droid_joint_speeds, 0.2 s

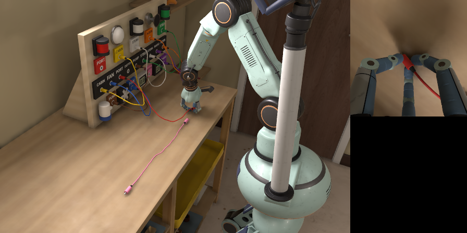R joints 20 29 119 138 -23 108, 383 -228 17, 1 -33 -94, -3 94 -33, 15, tips 0 -19 146, 12 7 145, -12 7 145. Torso joints 283. Base. Camera -104 1043 877, 34 -76 -56, -90 -44 4

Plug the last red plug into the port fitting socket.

[0.00, -0.01, 0.00, 0.02, -0.01, -0.02, 1.00, 0.000, 0.000, 0.000, 0.000, 0.000, 0.000, 0.000, 0.000, 0.000, 0.000, 0.000, 0.000, 0.00]
